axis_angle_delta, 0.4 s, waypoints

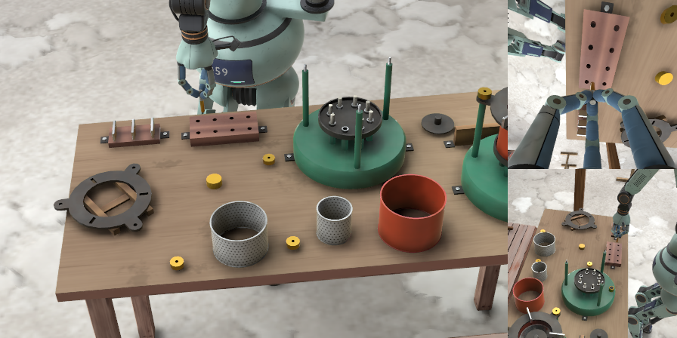R 299 23 124, 0 -1 -100, 100 -3 0, 3, tips 0 -9 146, 9 5 146, -9 5 146. Base. Camera 1800 667 1289, -71 -25 -66, -29 96 -5

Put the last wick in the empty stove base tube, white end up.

position: 3.9 13.3 5.0; rotation: 0.40 0.91 0.13 0.2; gripper: 0.3; thumb: 0.0 1.3 -0.8; index: -1.9 -1.0 -1.3; middle: 1.9 -1.1 -1.3
